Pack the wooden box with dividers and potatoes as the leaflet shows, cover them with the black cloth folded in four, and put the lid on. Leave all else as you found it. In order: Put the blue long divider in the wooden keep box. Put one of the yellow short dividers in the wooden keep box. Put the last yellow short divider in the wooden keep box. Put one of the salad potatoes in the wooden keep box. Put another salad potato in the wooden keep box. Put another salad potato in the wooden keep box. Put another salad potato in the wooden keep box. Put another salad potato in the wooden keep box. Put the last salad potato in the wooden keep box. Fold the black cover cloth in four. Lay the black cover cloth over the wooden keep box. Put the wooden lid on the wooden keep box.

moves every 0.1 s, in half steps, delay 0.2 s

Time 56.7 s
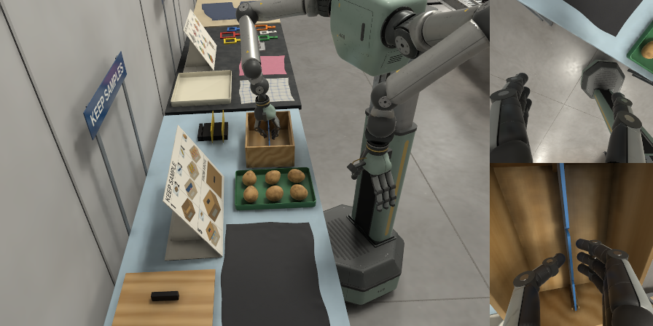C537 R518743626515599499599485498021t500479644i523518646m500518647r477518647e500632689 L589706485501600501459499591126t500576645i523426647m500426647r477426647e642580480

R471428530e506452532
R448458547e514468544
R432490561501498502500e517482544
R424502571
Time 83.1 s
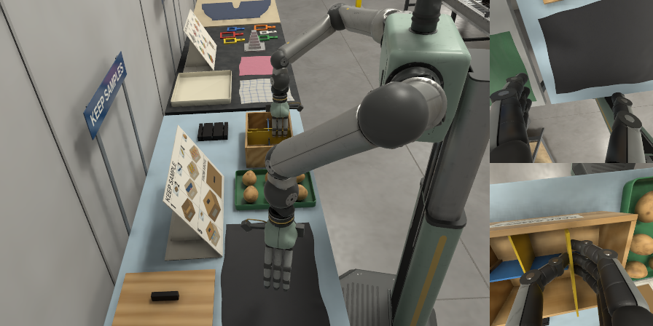C537 R529738613499599487498487401000t500490644i523505646m500506646r477506646e589628648 L518706419501600500522499598126t500576645i523426647m500426647r477426647e558580384

hold
hold
R500506500
R500514500498502501500
R503518500
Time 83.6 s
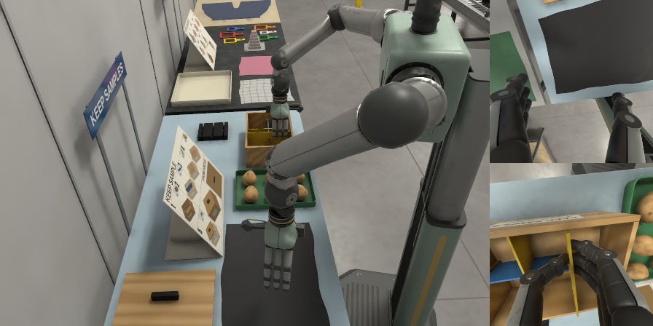C537 R529738613498599487498487401000t500490644i523505646m500506646r477506646e589628648 L518706419501600500522499598126t500576645i523426647m500426647r477426647e558580384

R501518502
R502524499
R502528499500500500500
R500526500
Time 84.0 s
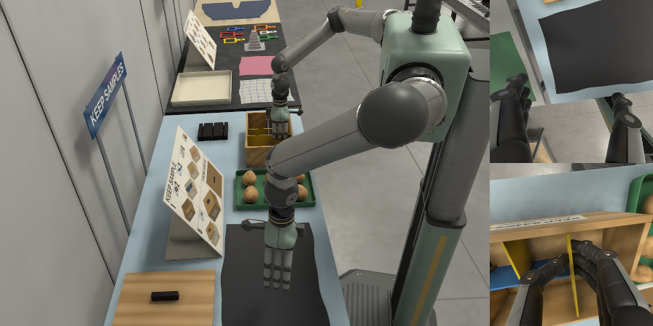C537 R529742613498599486497486401000t500490644i523505646m500506646r477506646e588630647 L518706419501600500522499598126t500576645i523426647m500426647r477426647e558580384

R501520502
hold
R502502499
hold
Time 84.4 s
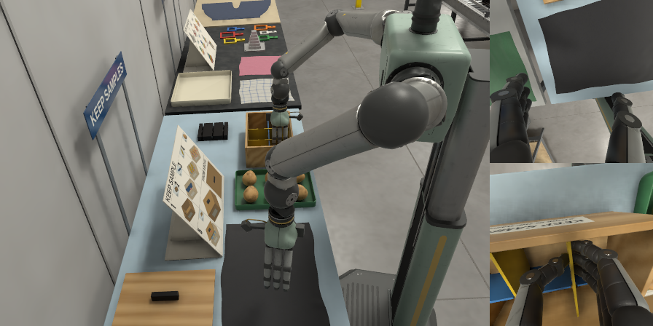C537 R529748613498599486497486401000t500490644i523505646m500506646r477506646e587633646 L518706419501600500522499598126t500576645i523426647m500426647r477426647e558580384

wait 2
Rt500514494i500491496m500493498r500492497
R501496502t500501500i500499500m500499500r500499500
Rt500499500i500501500m500501500r500501500
R502498499
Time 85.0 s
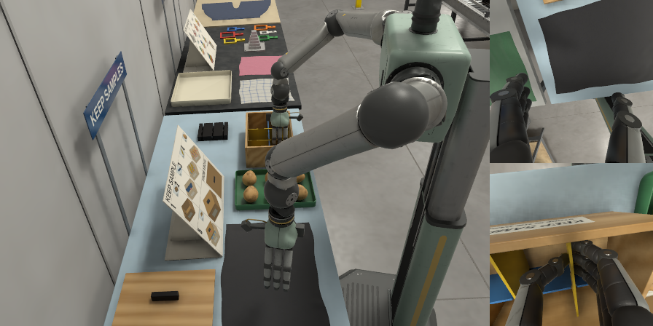C537 R529748613498599486497486401000t500490644i523505646m500506646r477506646e587633646 L518706419501600500522499598126t500576645i523426647m500426647r477426647e558580384

R502498499t500500499i500501499m500501499r500501499
Rt500500499m500501499
Rt500496500i500505500m500505500r500505500
R503496500t500490500i500513500m500510500r500510500
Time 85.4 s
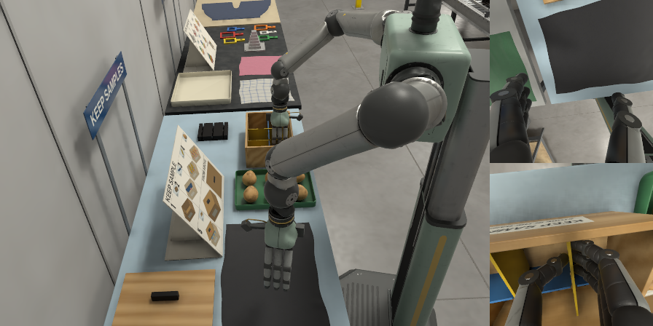C537 R529748613498599486497486401003t500487644i523507646m500508646r477508646e587633646 L518706419501600500522499598126t500576645i523426647m500426647r477426647e558580384

R503480500t500489501m500511501r500511501
R503462500t500493501
R503450500t500497500
R503444500t500500501
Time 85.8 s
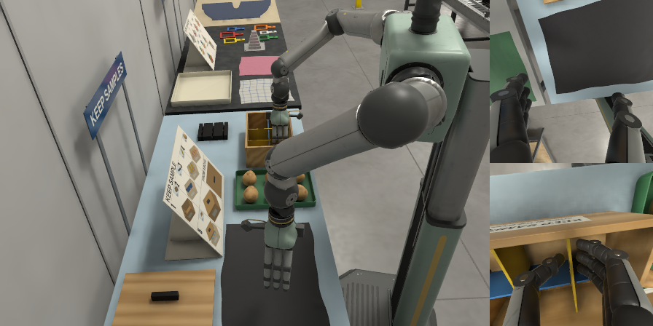C537 R529745613498599486497486401020t500479645i523518646m500517646r477517646e587632646 L518706419501600500522499598126t500576645i523426647m500426647r477426647e558580384

R503438500t500501500m500501500
R503434500
R502442499e504474505
R503456500e503476503
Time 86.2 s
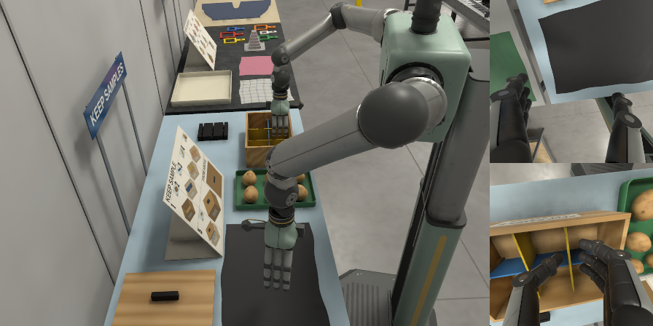C537 R529730613498599486497486401024t500478645i523520646m500520647r477520647e592626649 L518706419501600500522499598126t500576645i523426647m500426647r477426647e558580384

R503476500
hold
R502498499
hold
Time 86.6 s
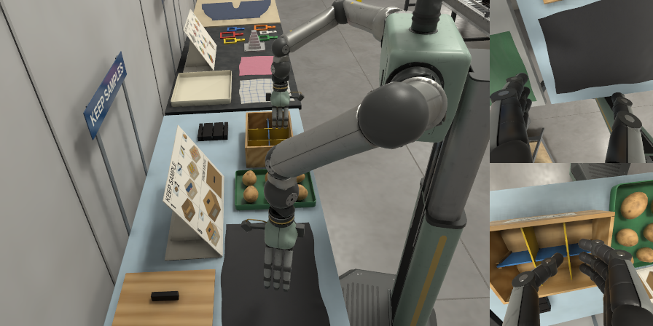C537 R529724613498599486497486401023t500478645i523520646m500520647r477520647e592622650 L518706419501600500522499598126t500576645i523426647m500426647r477426647e558580384

Rt500499500m500501500r500501500
Rt500492503i500513504m500508503r500512503
Rt500475506i500538504m500525505r500539503
Rt500461503i500562494m500542502r500562494
Rt500456498i500566481m500544497r500566482
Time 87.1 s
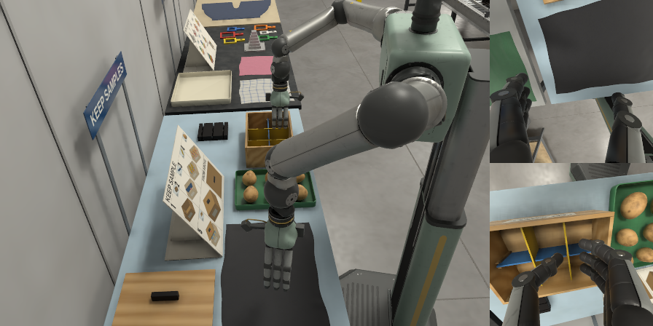C537 R529724613498599486497486401027t500477645i523522647m500522647r477522647e592622650 L518706419501600500522499598126t500576645i523426647m500426647r477426647e558580384

Ri500547479m500532495r500547479
Rm500516496
Rt500489497i500510492r500510492
hold
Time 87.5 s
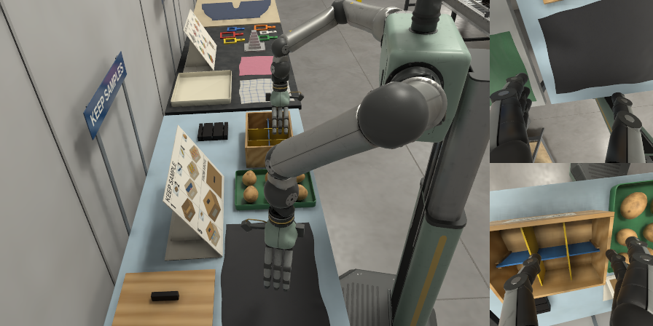C537 R529724613498599486497486401121t500432648i523596634m500571648r477596634e592622650 L518706419501600500522499598126t500576645i523426647m500426647r477426647e558580384

R505498496500502500500t500498499m500499500
R509500474498512501500t500504499m500495500
R517502449497522500500t500508499m500492500
R524502432497530500500t500510499m500490499
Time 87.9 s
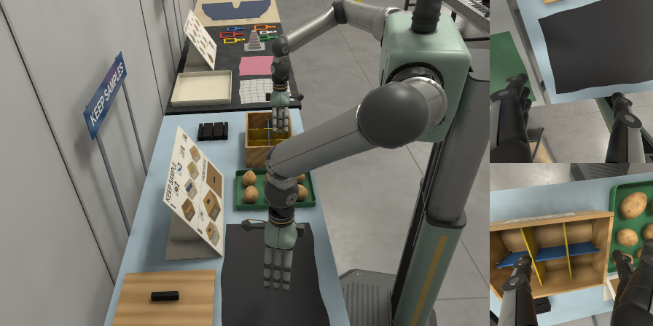C537 R529724613498599486496486401126t500425646i523602629m500573647r477602629e592622650 L518706419501600500522499598126t500576645i523426647m500426647r477426647e558580384

R526502423496534501500t500510499m500490499
R525504418496536501500t500508500m500490500
R524504421496536501500t500507500m500490500
R526504423496536501500t500506500m500489500
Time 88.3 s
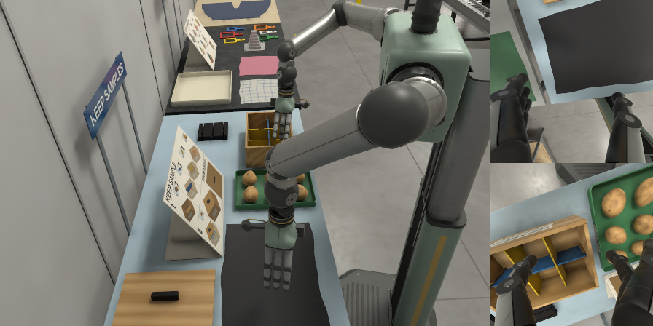C537 R533725599495599485476484404107t500436645i523602629m500561647r477602629e592625649 L518706419501600500522499598126t500576645i523426647m500426647r477426647e558580384

R524502421496536501500t500506500m500489500e470512486
R524502421496536501500t500507500m500489500
R524502421496536501500t500508499m500495500
R524504429496532501500t500508500m500495500
